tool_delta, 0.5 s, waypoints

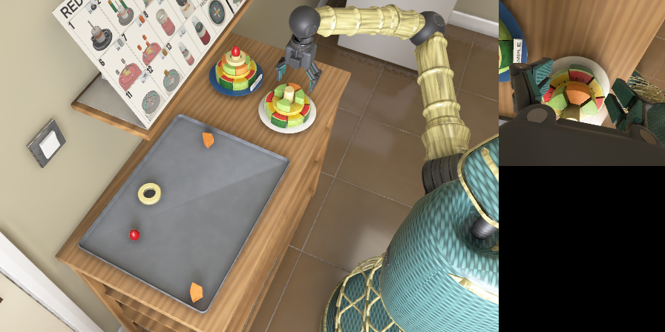R 163 1086 1035, 1 100 0, 90 -1 -44, 98. Camera 2036, 1 84 54, 100 -1 0

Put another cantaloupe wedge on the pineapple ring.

R481494447500500500501
